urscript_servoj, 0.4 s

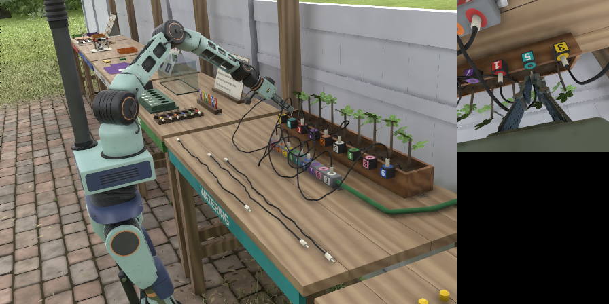R joints -41 57 -25 75 -20 11 52, 775 265 1010, 72 0 -69, 0 100 0, 10. Torso joints 441. Base. Camera -160 -1485 1595, 32 87 -36, 92 -38 -9
servoj([-0.7118, 0.9908, -0.4337, 1.3145, -0.3468, 0.1869, 0.9160])
rq_move(236)
set_torso([0.441])
set_base([0.000, 0.000, 0.0000])

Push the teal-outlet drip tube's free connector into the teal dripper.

servoj([-0.7161, 1.0109, -0.4418, 1.3113, -0.3418, 0.1751, 0.9246])
rq_move(255)
